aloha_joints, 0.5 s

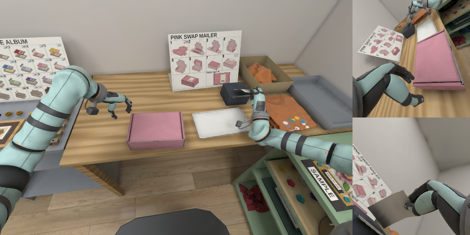R joints 33 69 -58 91 -44 -81 162, 589 -432 925, 94 -23 -26, 26 -6 96, 0, tips 13 36 103, 17 45 104, 4 44 105. L joints 50 37 -23 98 94 -104 21, 535 142 920, -5 7 -100, -58 81 9, 42, tips 12 -12 104, 18 -66 105, 4 -66 105. Torso joints 231. Base. Head -8 43. Camera 147 -13 1350, 62 -10 -78, -14 -99 2
[0.875, 0.643, -0.393, 1.702, 1.637, -1.816, 0.370, 0.52, 0.012, -0.012, 0.104, 0.018, -0.066, 0.105, 0.004, -0.066, 0.105, 0.581, 1.197, -1.018, 1.590, -0.766, -1.410, 2.828, 0.00, 0.013, 0.036, 0.103, 0.017, 0.045, 0.104, 0.004, 0.044, 0.105, 0.231, 0.000, 0.000, 0.000, -0.140, 0.753]

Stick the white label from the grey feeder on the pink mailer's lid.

[0.876, 0.644, -0.393, 1.703, 1.637, -1.817, 0.371, 0.52, 0.012, -0.012, 0.105, 0.017, -0.066, 0.105, 0.004, -0.066, 0.105, 0.574, 1.193, -1.011, 1.587, -0.779, -1.427, 2.842, 0.00, 0.014, 0.044, 0.099, 0.017, 0.038, 0.102, 0.004, 0.040, 0.102, 0.231, 0.000, 0.000, 0.000, -0.140, 0.753]
